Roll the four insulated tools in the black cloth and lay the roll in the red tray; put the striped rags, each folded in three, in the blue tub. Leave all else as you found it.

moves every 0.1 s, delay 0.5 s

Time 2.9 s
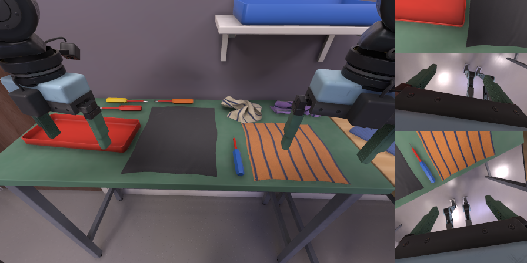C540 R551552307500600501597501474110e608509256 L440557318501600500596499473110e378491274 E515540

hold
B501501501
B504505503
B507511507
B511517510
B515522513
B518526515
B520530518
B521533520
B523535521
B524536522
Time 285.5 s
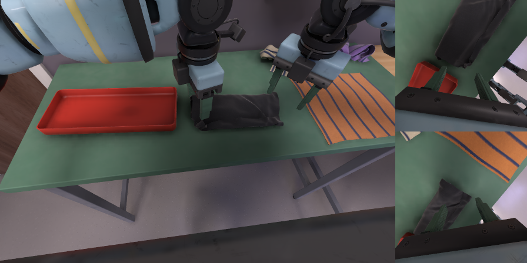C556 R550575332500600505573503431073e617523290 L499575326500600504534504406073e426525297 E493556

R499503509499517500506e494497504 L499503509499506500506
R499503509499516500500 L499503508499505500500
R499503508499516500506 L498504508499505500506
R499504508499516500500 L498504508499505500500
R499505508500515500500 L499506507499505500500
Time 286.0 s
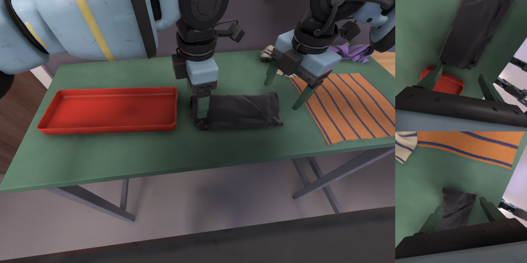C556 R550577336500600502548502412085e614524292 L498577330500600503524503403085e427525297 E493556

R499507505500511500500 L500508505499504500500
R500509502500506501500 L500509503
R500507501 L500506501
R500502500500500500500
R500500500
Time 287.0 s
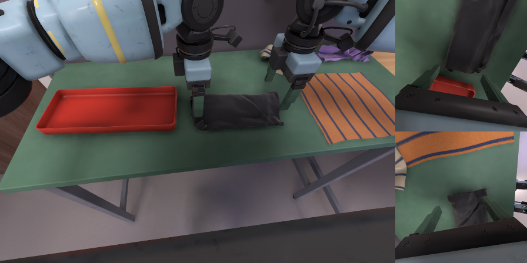C556 R549581342500600500511500401097e611524295 L497581336500600500512500401097e430529298 E493556

R501508499 L501508501
R501511498500500500497 L501511501
R501513498 L502513501
R500515498500500500497 L502514501e501505500
R500515499 L501515500e501503500
R500514500 L500514500e500505500
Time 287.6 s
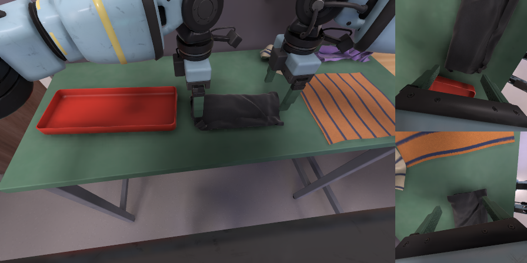C556 R549582341500600500511500401094e611525295 L497582336500600500512500401093e430529298 E493556

R500511500 L500511500
R500507500 L500508500
R500503500
hold
hold
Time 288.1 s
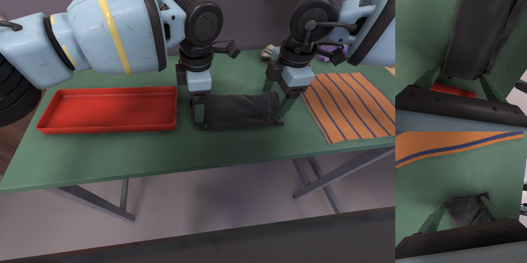C556 R550589341500600500511500401088e611528295 L498589336500600500512500401094e431533298 E493556

R500501500500500500497 L500501500501500500497
hold
R500501501500500500497 L500501500500500500497
R500501501500500500497 L500502501500500500497
R500501501501500500496 L500501501500500500497
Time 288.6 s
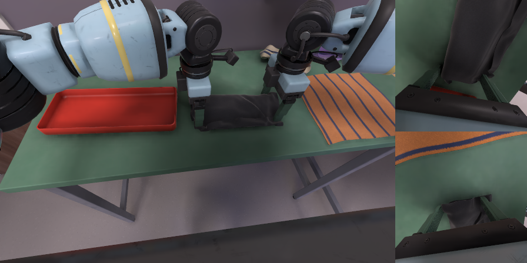C556 R549592341500600500511500401088e611529295 L498592336500600500512500401094e431535298 E493556

hold
R500501501500500500497 L500501501501500500497
hold
R500501501500500500497 L500501501501500500497
hold
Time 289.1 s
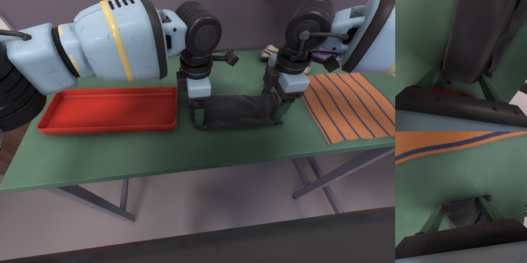C556 R549592341500600499511499401079e611529296 L498592336500600499511499401086e431535299 E493556

R500501501501500500497 L499501501500500500497
hold
hold
L500501501
R500501500500500500497 L500501501501500500497
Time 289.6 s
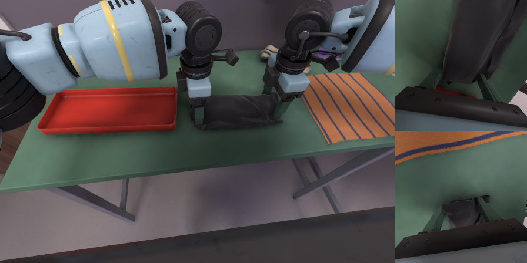C556 R549592341500600499511499401074e611529296 L498592336500600500511500401080e431535299 E493556

hold
R500501501501500500497 L500501501501500500497
hold
L500502502500500500497
hold
hold
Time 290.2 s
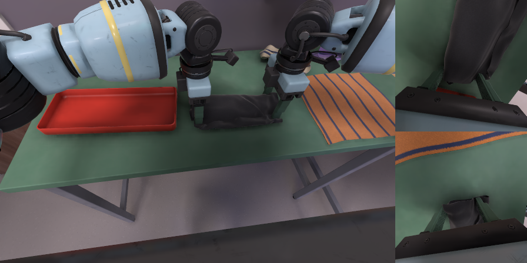C556 R549592341500600499511499401068e611529296 L498592336500600499511499401075e431535299 E493556

L500501501
R500501501500500501497 L500501501501500500497
hold
R500501501500500500497 L499501501501500500497
hold
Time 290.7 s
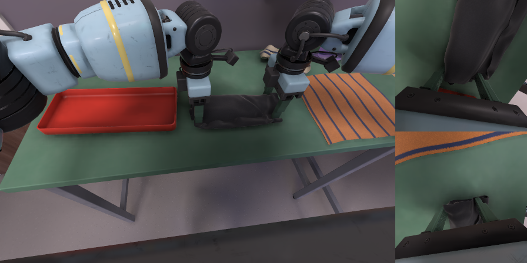C556 R549592341501600500511500401065e611529296 L498592336500600499511499401069e431535299 E493556

R500501501501500500497 L500502501501500500497
hold
hold
R500501501500500500500
R500501501500500500497 L500502501500500500497
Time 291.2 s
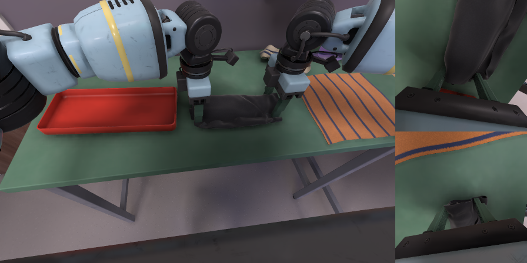C556 R549592341500600500511500401060e611529295 L498592336500600499512499401064e431535299 E493556

hold
R500501501500500500497 L500502502501501500497
hold
R500501500500500500497 L500502501501500501497
hold
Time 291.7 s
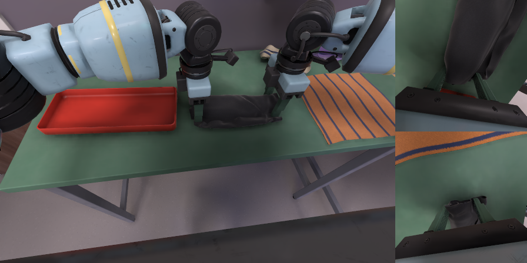C556 R549592341500600500511500401054e611529295 L498592336500600500512499401059e431535299 E493556

R500501501
hold
R500501501501500500497 L500502502501500500497
hold
R500501501500500500497 L500502501500500500497
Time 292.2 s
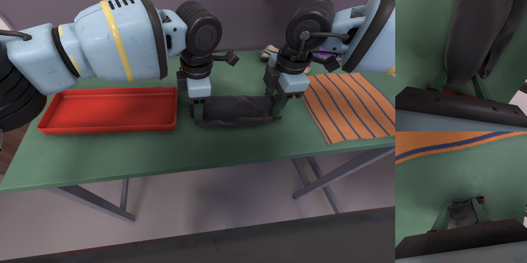C556 R549592341500600499511499401049e611529295 L498592336500600500511500401055e431535299 E493556

hold
L500502502501500500497
hold
L499502501501500500497
hold
R500501501500500500497 L500502502500500500497
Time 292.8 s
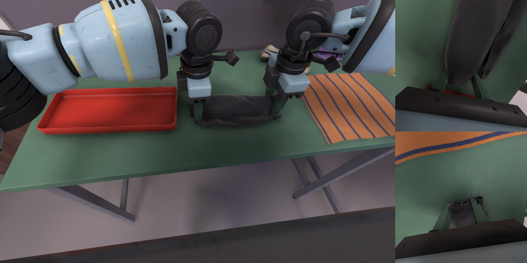C556 R550592341500600500511500401044e611529295 L498592336500600499511499401050e431535299 E493556

hold
R500501501501500500497 L500502501501500500497
hold
R500501501500500500497 L500502502501500500497
hold
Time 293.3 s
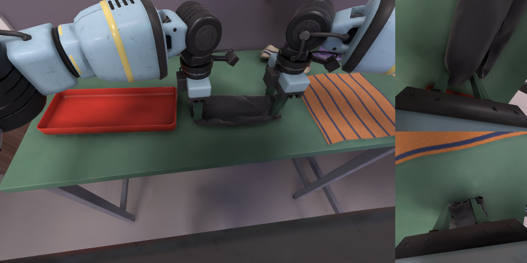C556 R549592341500600500511500401044e611529296 L498592336500600500511500401045e431535299 E493556

hold
hold
R500501501501500500497 L500502501500500500497
hold
R500501501500500500497 L500502501501500500497
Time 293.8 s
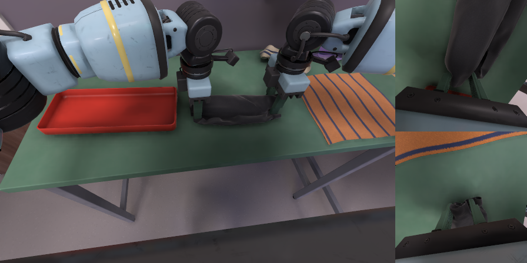C556 R550592341500600500511500401037e611529296 L498592336500600500511500401039e431535299 E493556

hold
R500502501500500500497 L499502502501500500497
hold
L500502502500500500497
L500502501
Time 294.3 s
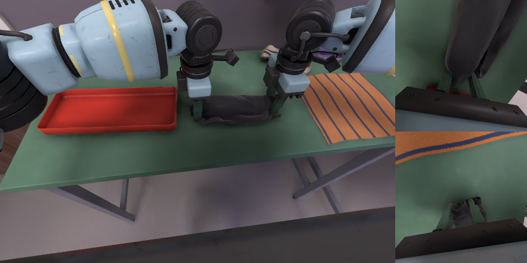C556 R550592341500600500511500401032e611529295 L498592336500600499511499401034e431535299 E493556

hold
hold
R500501501500500500497 L500502501501500500497
hold
R500501501501500500497 L500502502500500500497
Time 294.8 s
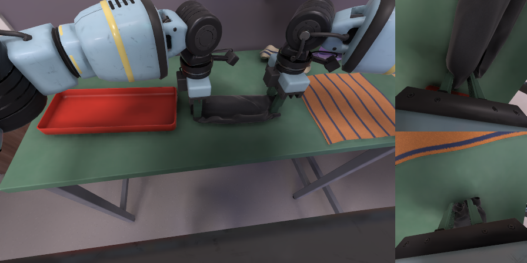C556 R550592341500600500511500401029e611529296 L498592336500600499511500401030e431535299 E493556

hold
R500502501500500500497 L500502501500500500497
L500502501501500500500
hold
hold
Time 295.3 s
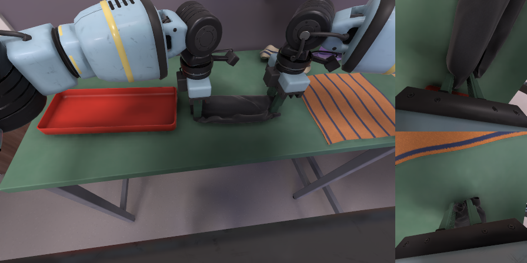C556 R550592341500600500511499401024e611529296 L498592336500600500511500401027e431535299 E493556

R500501501500500500497 L500502502500500500497
hold
R500502501500500500497 L500502501500500500497
hold
R500501500501500500497 L500502502501500500497
